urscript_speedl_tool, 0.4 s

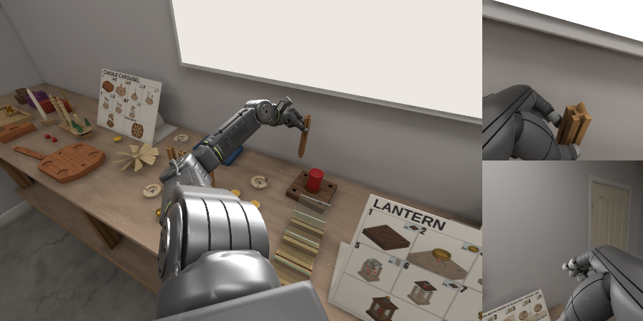R 494 -25 -188, 20 62 76, 94 -33 3, 81, tips 13 -10 103, 18 89 104, 3 89 105, -11 90 102, -24 88 86. L 219 405 662, 80 58 -18, -22 0 -97, 8, tips 13 -25 104, 13 -53 105, 6 -38 53, -9 -35 47, -18 -35 43. Base. Head 77 40. Camera 650, 0 64 77, 100 0 0

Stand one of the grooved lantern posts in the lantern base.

speedl(in_tool([0.000, 0.000, 0.000, 0.00, 0.00, 0.00]), a=5) # right
rq_move(0) # right
set_thumb([0.000, 0.000, 0.000]) # right
set_index([0.000, 0.000, 0.000]) # right
set_middle([0.000, 0.000, 0.000]) # right
set_ring([0.000, 0.000, 0.000]) # right
set_little([0.000, 0.000, 0.000]) # right
speedl(in_tool([0.051, 0.052, 0.215, -0.55, 0.00, 0.37]), a=5) # left
rq_move(255) # left
set_thumb([0.000, 0.000, 0.000]) # left
set_index([0.000, 0.000, 0.000]) # left
set_middle([0.000, 0.000, 0.000]) # left
set_ring([0.000, 0.000, 0.000]) # left
set_little([0.000, 0.000, 0.000]) # left
set_base([0.000, 0.000, 0.000])
set_head([0.00, 0.00])
